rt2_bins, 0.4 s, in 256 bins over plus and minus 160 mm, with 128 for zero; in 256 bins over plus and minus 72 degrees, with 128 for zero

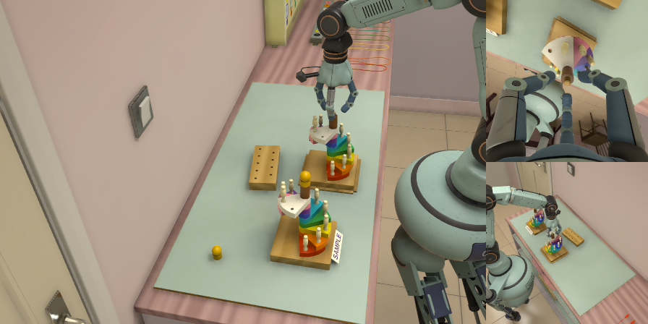R -342 -281 232, 1 1 -100, -77 64 0, 42, tips 0 -29 146, 25 15 146, -25 14 146. Base. Camera 676 -863 978, -75 23 -62, 35 94 -7

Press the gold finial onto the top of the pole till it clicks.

0 150 77 143 128 128 128 179 128 128 128 128 128 128 128 128 128 128 128 128
